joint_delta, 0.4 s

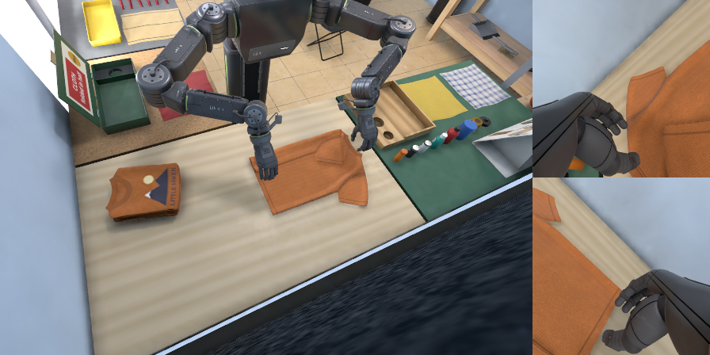R joints 82 54 -88 112 51 -69 65, 550 -197 97, 0 0 -100, 100 1 0, 32, tips 13 17 104, 17 61 105, 3 62 105, -11 62 102, -23 64 91. L joints 90 45 -97 107 53 -68 71, 569 155 96, -1 0 -100, -100 -1 1, 33, tips 12 -17 104, 17 -62 106, 3 -62 105, -10 -62 103, -23 -64 91. Torso joints 635. Base. Camera 907 -431 819, -40 26 -88, 41 91 8

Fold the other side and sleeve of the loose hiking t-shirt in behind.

R483446492378498557456501t500500500r500499500l500500500 L481386487295522575438500t500500500i500499500m500500500l500500500 T499 B500500500
